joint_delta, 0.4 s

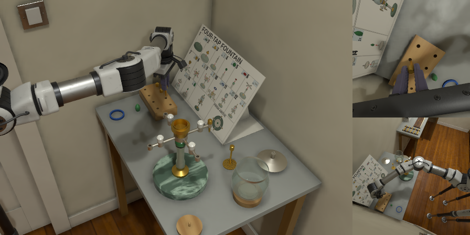R joints 13 92 -107 64 -81 76 103, 854 199 113, 1 0 -100, -80 -60 0, 14. Torso joints 674. Base. Camera 251 -874 1063, 38 63 -67, 85 -52 0

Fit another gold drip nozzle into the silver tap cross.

R646586530693532519627486
